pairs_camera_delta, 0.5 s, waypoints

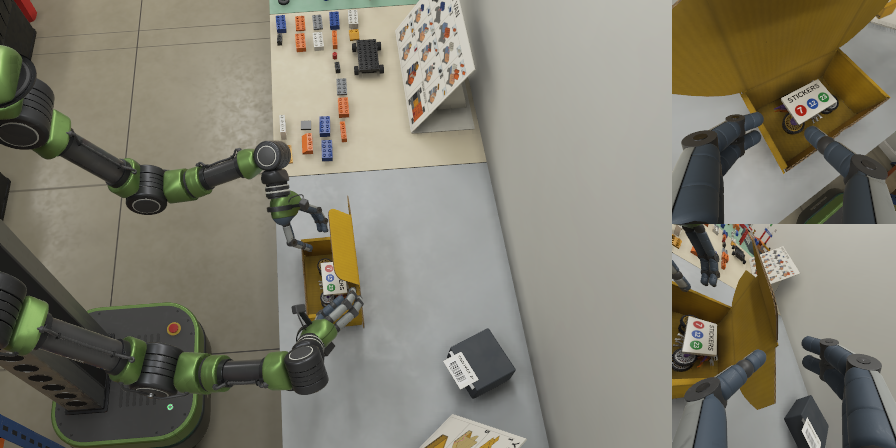R 23 168 1483, 54 -59 59, 58 -24 -78, 39, tips 0 -29 146, 12 28 147, -12 27 147. L -55 33 1691, 60 65 47, -50 76 -41, 46, tips 0 31 145, 12 -31 146, -12 -33 148. Base. Camera 2419, -3 -49 -87

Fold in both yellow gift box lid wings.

R: position x=+27 y=+27 z=+2 rotation rx=+9.6 ry=-18.0 rz=+35.2 grip=+1 thumb thumb_x=+0 thumb_y=+0 thumb_z=+0 index index_x=+0 index_y=+0 index_z=+0 middle middle_x=+0 middle_y=+0 middle_z=+0 | L: position x=+37 y=-98 z=+0 rotation rx=-2.5 ry=+6.5 rz=+2.6 grip=-5 thumb thumb_x=+0 thumb_y=-1 thumb_z=+0 index index_x=+0 index_y=+2 index_z=+0 middle middle_x=+0 middle_y=+4 middle_z=-1
